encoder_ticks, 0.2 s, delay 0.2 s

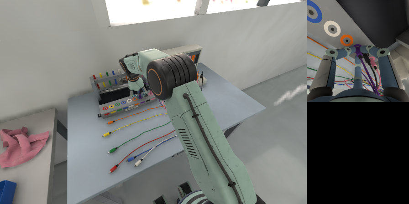R joints -5 40 67 -12 59 83, 623 13 71, 9 -16 -98, 30 -94 18, 16, tips 0 -15 145, 14 7 144, -15 9 145. Torso joints 233. Base. Camera 48 177 631, 62 -29 -73, -42 -91 0
1991,2505,2809,1908,2724,2992,16,0,-15,145,14,7,144,-15,9,145,233,0,0,2048

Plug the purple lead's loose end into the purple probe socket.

1970,2469,2802,2003,2783,2979,18,0,-18,145,15,8,145,-15,10,144,233,0,0,2048
